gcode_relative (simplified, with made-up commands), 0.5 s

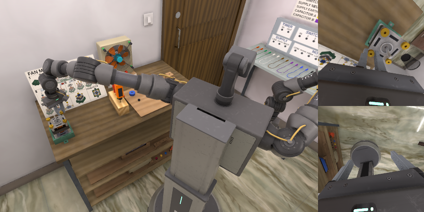R 342 -180 914, 0 0 -100, 0 -100 0, 110. L -239 776 959, 0 1 -100, -100 2 0, 20. Base. Camera -587 -133 1762, 61 42 -67, 58 -81 2

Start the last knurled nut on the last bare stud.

T2 G91 G1 X-0.3 Y1.0 Z-3.4 A0.0 B0.0 C0.0 S9.6
